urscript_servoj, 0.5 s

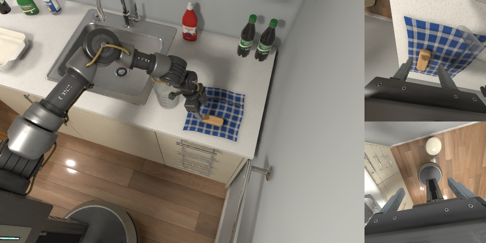R joints 159 -3 -120 99 -39 62 -157, 387 19 1349, 0 0 -100, 0 -100 0, 110. L joints -40 107 6 80 -34 16 100, 473 704 1000, 37 0 -93, -1 100 0, 64. Torso joints 820. Camera 565 207 1960, -15 40 -90, 95 31 -2
servoj([2.7677, -0.0555, -2.0857, 1.7221, -0.6800, 1.0861, -2.7322]) # right
rq_move(0) # right
servoj([-0.7062, 1.8670, 0.1080, 1.3959, -0.5928, 0.2782, 1.7500]) # left
rq_move(107) # left
set_torso([0.820])

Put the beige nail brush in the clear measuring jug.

servoj([2.7682, -0.0553, -2.0847, 1.7229, -0.6801, 1.0860, -2.7312]) # right
servoj([-0.9581, 1.8991, 0.2064, 1.3423, -0.4425, 0.2774, 1.8068]) # left
